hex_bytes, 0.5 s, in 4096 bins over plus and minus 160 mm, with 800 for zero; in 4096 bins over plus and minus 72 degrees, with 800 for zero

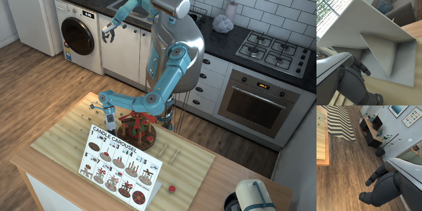R -267 1063 1677, 0 100 1, -98 1 -22, 10, tips 15 29 125, 15 65 125, 7 44 74. L -171 1221 974, 2 100 1, -34 0 94, 35, tips 15 -13 124, 15 -81 125, 7 -43 74. Base. Camera 2264, 5 70 71, 100 -8 0

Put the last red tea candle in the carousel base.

800800800800800800E5480080080080080080080080080046A2B46D783A954604A36800800800800800800800800800800800800
